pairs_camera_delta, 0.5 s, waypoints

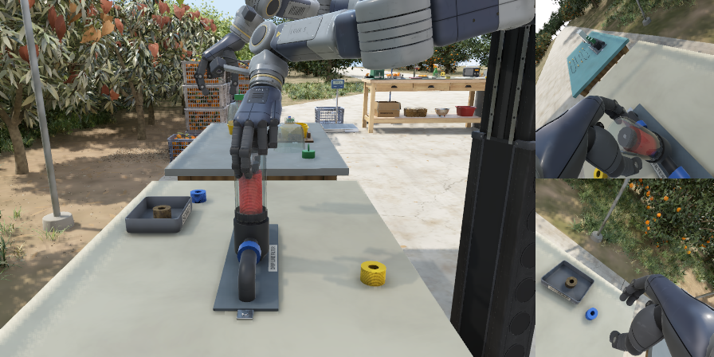R -122 -222 1052, 1 96 28, -100 1 3, 50, tips 15 14 124, 24 79 125, 6 80 125, -10 40 66, -21 40 59. L -31 -24 751, 1 96 27, 24 -27 93, 64, tips 15 -8 124, 24 -86 126, 6 -87 126, -10 -40 66, -21 -39 60. Base. Camera 369, -1 -96 -27

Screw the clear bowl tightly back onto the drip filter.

R: position x=+0 y=+0 z=+0 grip=-1 thumb thumb_x=+0 thumb_y=+0 thumb_z=+0 index index_x=+0 index_y=+0 index_z=+0 middle middle_x=+0 middle_y=+0 middle_z=+0 ring ring_x=+0 ring_y=+0 ring_z=+0 little little_x=+0 little_y=+0 little_z=+0 | L: position x=+0 y=-2 z=+0 rotation rx=-0.4 ry=-37.5 rz=-10.5 grip=-12 thumb thumb_x=+0 thumb_y=-6 thumb_z=+0 index index_x=+0 index_y=+7 index_z=+0 middle middle_x=+0 middle_y=+7 middle_z=+0 ring ring_x=+0 ring_y=+0 ring_z=+0 little little_x=+0 little_y=+0 little_z=+0 | base forward=+0 left=+0 turn_left=+0.0
